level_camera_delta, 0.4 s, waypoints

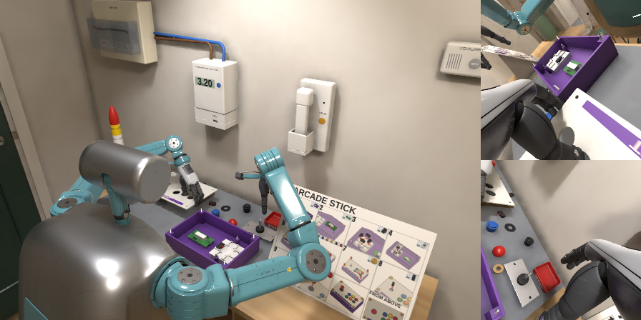R 80 640 940, 0 100 -1, 19 1 98, 96, tips 15 -12 123, 21 106 124, 4 106 125. L -201 760 1135, 2 100 -2, -67 3 75, 65, tips 15 -7 124, 20 -88 125, 4 -86 126. Base. Camera 842, 0 46 89, 100 1 0

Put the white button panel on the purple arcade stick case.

R500500500t500500500i500500500 L473452558500447500485t501471496i500521499m500510499 B500500500
